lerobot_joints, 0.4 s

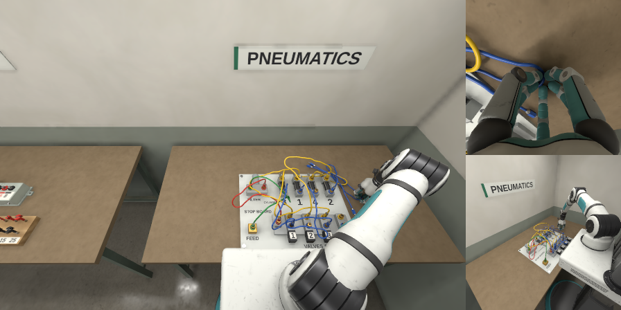R joints 49 71 66 0 43 122, 493 -489 14, 0 0 -100, -99 -16 0, 17, tips 0 -16 146, 16 -5 146, 10 14 146, -10 13 146, -16 -6 146. Torso joints 842. Base. Camera 19 185 934, 64 0 -77, 0 -100 0
{"j1.pos": 48.6, "j2.pos": 71.1, "j3.pos": 65.9, "j4.pos": 0.2, "j5.pos": 42.7, "j6.pos": 122.2, "grip.pos": 11, "thumb_x.pos": 0.0, "thumb_y.pos": -16.1, "thumb_z.pos": 146.4, "index_x.pos": 16.1, "index_y.pos": -5.5, "index_z.pos": 146.3, "middle_x.pos": 9.9, "middle_y.pos": 14.2, "middle_z.pos": 146.2, "ring_x.pos": -10.2, "ring_y.pos": 13.0, "ring_z.pos": 146.2, "little_x.pos": -16.2, "little_y.pos": -5.6, "little_z.pos": 146.3, "t1.pos": 841.7, "forward.pos": 0.0, "left.pos": 0.0, "turn_left.pos": 0.0}

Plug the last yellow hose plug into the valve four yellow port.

{"j1.pos": 48.6, "j2.pos": 71.4, "j3.pos": 65.9, "j4.pos": 0.1, "j5.pos": 42.5, "j6.pos": 122.1, "grip.pos": 0, "thumb_x.pos": 0.0, "thumb_y.pos": -9.6, "thumb_z.pos": 146.5, "index_x.pos": 10.4, "index_y.pos": -3.2, "index_z.pos": 146.6, "middle_x.pos": 6.2, "middle_y.pos": 8.7, "middle_z.pos": 146.4, "ring_x.pos": -5.5, "ring_y.pos": 8.2, "ring_z.pos": 146.9, "little_x.pos": -10.5, "little_y.pos": -3.4, "little_z.pos": 146.6, "t1.pos": 841.4, "forward.pos": 0.0, "left.pos": 0.0, "turn_left.pos": 0.0}
